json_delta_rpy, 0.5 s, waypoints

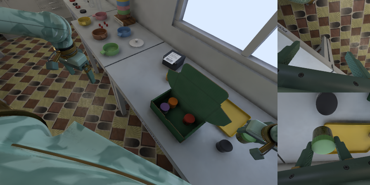R 430 -312 114, 33 -8 -94, 25 97 1, 49. L 328 418 219, 0 0 -100, 0 100 0, 110. Base. Camera 118 32 602, 52 25 -82, 44 -90 0

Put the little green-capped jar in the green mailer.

{"right": {"position": {"x": -61.5, "y": 93.1, "z": 30.3}, "rotation": {"roll": 0.0, "pitch": 0.4, "yaw": -0.3}, "grip": 0.37}, "left": {"position": {"x": -0.5, "y": 0.1, "z": -0.1}}, "base": {"forward": 0.0, "left": -0.2, "turn_left": 0.0}}
